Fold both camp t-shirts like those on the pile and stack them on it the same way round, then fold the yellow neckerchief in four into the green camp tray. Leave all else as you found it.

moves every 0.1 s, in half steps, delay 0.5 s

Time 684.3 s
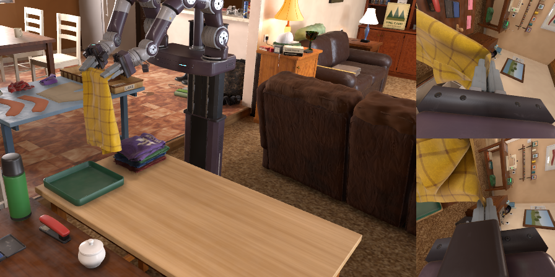C524 R378607641467541415475409466006e415534734 L404610623435540436476409467007e476537695

hold
hold
hold
hold
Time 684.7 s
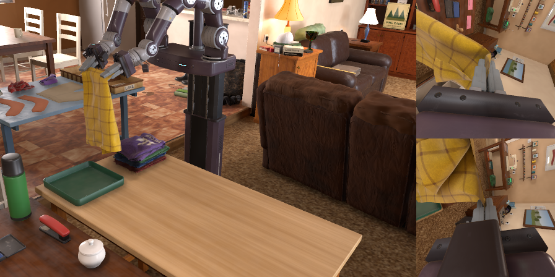C524 R378607641467541415475409466006e415534734 L404610623435540436476409467007e476537695

hold
hold
hold
hold
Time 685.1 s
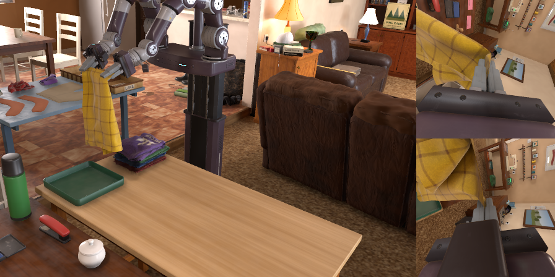C524 R378607641467541415475409466006e415534734 L404610623435540436476409467007e476537695

hold
hold
hold
hold
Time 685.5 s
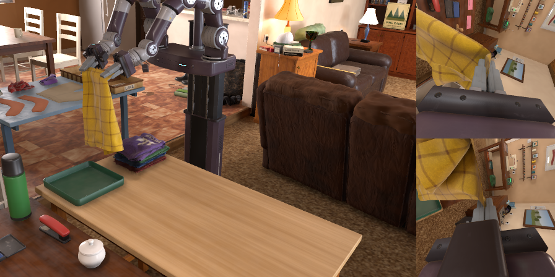C524 R378607641467541415475409466006e415534734 L404610623435540436476409467007e476537695

hold
hold
hold
hold
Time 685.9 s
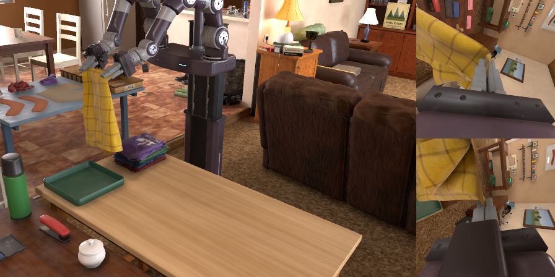C524 R378607641467541415475409466006e415534734 L404610623435540436476409467007e476537695

R502500503499500498500 L501498502498502497500
R502502503496502495500 L502496503494506495500
R504504505495504494500 L502496503490508493500
R504504505495504494500 L502498503488510491500
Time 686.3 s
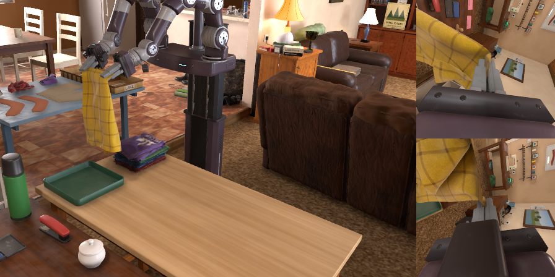C524 R378607641467541415475409466006e415534734 L404610623435540436476409467007e476537695

R504506505493504490500 L500498503487512489500
R505508504492504489500 L501496504486512488500
R506510505492504489500 L502496503485514486500
R508510507493506488500 L501496504482516486500
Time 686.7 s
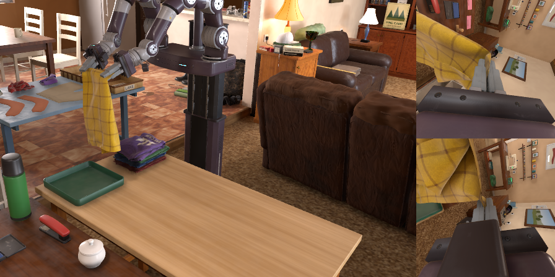C524 R378608641467540415473409468006e415534734 L404610623434540437473408470007e476537695

R508512507492506486500 L501496504482518486500
R508514507492506486500 L502496503482518486500
R509516506491506487500 L502496503481518484500
R509518506491506487500 L501496504479518485500
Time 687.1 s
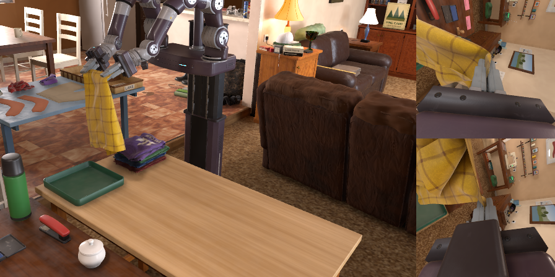C524 R379610641467538414465410473006e415536733 L404609623432540439462409482007e477537694

R511518504491506484500 L501496504479518485500
R512518506491504484500 L502498503481518487500
R514520505492504486500 L502498503481518487500
R515520504492506486500 L502498506481516484500
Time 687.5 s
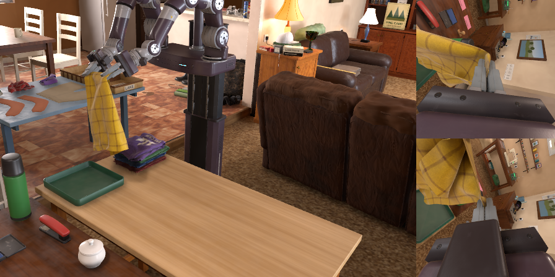C524 R380614642467536413454413482006e415538732 L404609624428540443449414503007e478536693

R517520503491506487500 L504496505481516484500
R517520503491504487500 L502496503481518487500
R518520501491504484500 L502496503481518487500
R520522500491504484500 L501496504479518485500
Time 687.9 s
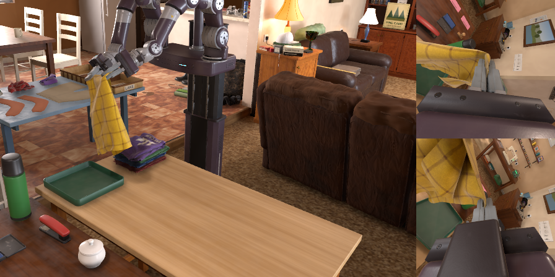C524 R382618643467535412444418488005e415541731 L404609624425540447443420521007e479536692

R520522500491506487500 L501496504479518485500
R522520499491506487500 L501498504481518487500
R524522499495504484500 L502496503481520487500
R525518497493504483500 L504496505479520485500
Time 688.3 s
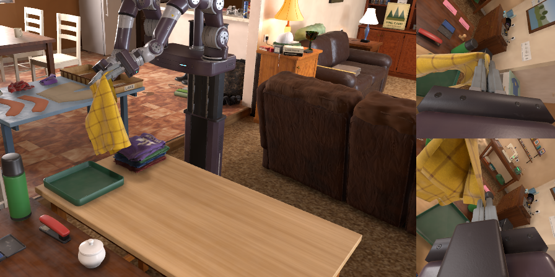C524 R386623643468532411435424496006e416545728 L404609624423541451439432539007e480536692

R525516494489504486500 L504496505479518485500
R526518495491504487500 L501496504481518487500
R526516495492504486500 L501498504482518486500
R525514494491504484500 L502498503482520486500
